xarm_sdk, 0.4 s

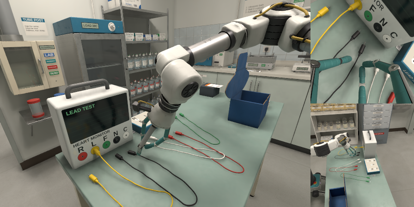R 645 -72 46, 49 5 -87, 26 -96 9, 20, tips 0 -36 200, 6 3 200, -6 3 200. Base. Camera 291 231 387, 65 -67 -36, -73 -68 -4
arm.set_servo_cartesian([644.6, -71.6, 46.4, 173.9, -28.9, 18.0])
arm.set_gripper_position(98)
arm.move_thumb(0.0, -35.9, 199.7)
arm.move_index(6.0, 3.4, 199.8)
arm.move_middle(-6.0, 3.1, 199.7)
base.move(0.0, 0.0, 0.0)

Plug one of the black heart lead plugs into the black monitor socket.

arm.set_servo_cartesian([681.6, -60.5, 23.6, 173.9, -28.8, 20.2])
arm.set_gripper_position(0)
arm.move_thumb(0.0, -26.0, 199.8)
arm.move_index(2.0, 1.4, 199.8)
arm.move_middle(-2.0, 1.2, 199.7)
